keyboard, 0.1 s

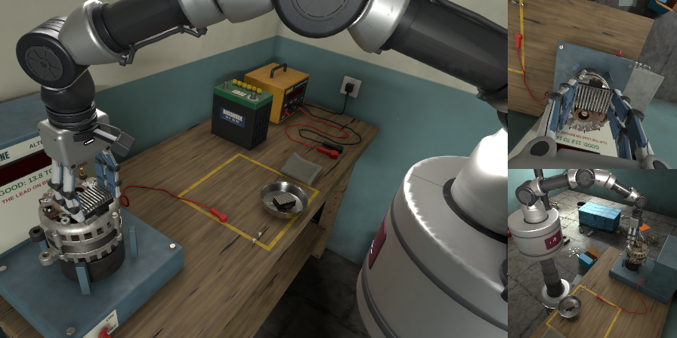R -233 424 470, -2 100 8, -53 6 -85, 61. Camera 723, 7 58 81, 99 -12 0

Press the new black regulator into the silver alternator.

> a1 f2 x22
